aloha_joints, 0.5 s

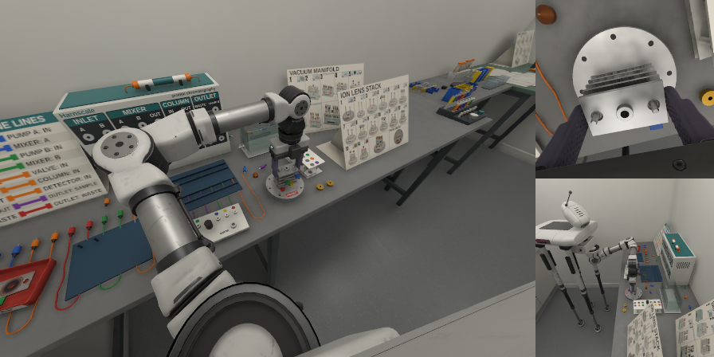R joints -31 106 83 108 72 92 -87, 659 -199 97, 0 0 -100, 15 -99 0, 75. Torso joints 612. Base. Camera 248 -21 505, 67 -18 -71, -26 -96 0
[-0.536, 1.853, 1.440, 1.880, 1.263, 1.609, -1.521, 0.68, 0.612, 0.000, 0.000, 0.000]

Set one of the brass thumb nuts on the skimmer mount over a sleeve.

[-0.535, 1.853, 1.440, 1.877, 1.263, 1.610, -1.519, 0.81, 0.612, 0.000, 0.000, 0.000]
